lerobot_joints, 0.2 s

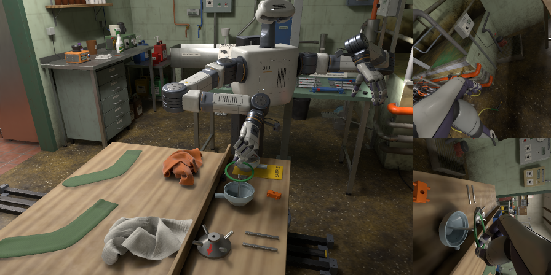R joints 77 60 -85 121 -148 106 -126, 506 -366 139, -11 -61 -79, 98 -20 1, 0, tips 14 38 124, 17 53 126, 6 45 64, -10 42 57, -22 41 52. L joints 89 58 -62 129 72 -98 65, 467 210 286, 0 0 -100, -100 0 0, 96, tips 15 12 123, 21 -106 124, 4 -106 125, -13 -107 122, -28 -104 102. Torso joints 654. Base. Camera 1374 -791 662, -86 31 -41, 35 94 -2
{"right_j1.pos": 77.5, "right_j2.pos": 60.0, "right_j3.pos": -85.5, "right_j4.pos": 121.4, "right_j5.pos": -147.6, "right_j6.pos": 105.6, "right_j7.pos": -126.2, "right_grip.pos": 0, "right_thumb_x.pos": 14.0, "right_thumb_y.pos": 37.5, "right_thumb_z.pos": 124.2, "right_index_x.pos": 16.8, "right_index_y.pos": 53.3, "right_index_z.pos": 125.7, "right_middle_x.pos": 6.3, "right_middle_y.pos": 44.9, "right_middle_z.pos": 64.1, "right_ring_x.pos": -10.4, "right_ring_y.pos": 42.3, "right_ring_z.pos": 57.1, "right_little_x.pos": -21.6, "right_little_y.pos": 41.4, "right_little_z.pos": 51.8, "left_j1.pos": 89.1, "left_j2.pos": 58.3, "left_j3.pos": -62.2, "left_j4.pos": 129.5, "left_j5.pos": 71.8, "left_j6.pos": -97.6, "left_j7.pos": 65.2, "left_grip.pos": 100, "left_thumb_x.pos": 15.1, "left_thumb_y.pos": 12.0, "left_thumb_z.pos": 123.1, "left_index_x.pos": 21.1, "left_index_y.pos": -105.7, "left_index_z.pos": 124.2, "left_middle_x.pos": 4.0, "left_middle_y.pos": -106.2, "left_middle_z.pos": 125.3, "left_ring_x.pos": -12.5, "left_ring_y.pos": -106.9, "left_ring_z.pos": 121.5, "left_little_x.pos": -28.1, "left_little_y.pos": -104.4, "left_little_z.pos": 102.2, "t1.pos": 654.5, "forward.pos": 0.0, "left.pos": 0.0, "turn_left.pos": 0.0}

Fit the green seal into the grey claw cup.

{"right_j1.pos": 76.0, "right_j2.pos": 59.8, "right_j3.pos": -86.5, "right_j4.pos": 121.5, "right_j5.pos": -149.6, "right_j6.pos": 104.8, "right_j7.pos": -124.6, "right_grip.pos": 0, "right_thumb_x.pos": 15.8, "right_thumb_y.pos": 43.7, "right_thumb_z.pos": 122.3, "right_index_x.pos": 17.7, "right_index_y.pos": 47.4, "right_index_z.pos": 123.8, "right_middle_x.pos": 6.3, "right_middle_y.pos": 44.4, "right_middle_z.pos": 64.9, "right_ring_x.pos": -10.5, "right_ring_y.pos": 41.8, "right_ring_z.pos": 58.1, "right_little_x.pos": -20.9, "right_little_y.pos": 40.9, "right_little_z.pos": 53.2, "left_j1.pos": 89.1, "left_j2.pos": 58.3, "left_j3.pos": -62.2, "left_j4.pos": 129.4, "left_j5.pos": 71.9, "left_j6.pos": -97.6, "left_j7.pos": 65.2, "left_grip.pos": 100, "left_thumb_x.pos": 15.1, "left_thumb_y.pos": 12.0, "left_thumb_z.pos": 123.1, "left_index_x.pos": 21.1, "left_index_y.pos": -105.7, "left_index_z.pos": 124.2, "left_middle_x.pos": 4.0, "left_middle_y.pos": -106.2, "left_middle_z.pos": 125.3, "left_ring_x.pos": -12.5, "left_ring_y.pos": -106.9, "left_ring_z.pos": 121.5, "left_little_x.pos": -28.1, "left_little_y.pos": -104.4, "left_little_z.pos": 102.2, "t1.pos": 654.4, "forward.pos": 0.0, "left.pos": -0.1, "turn_left.pos": 0.0}
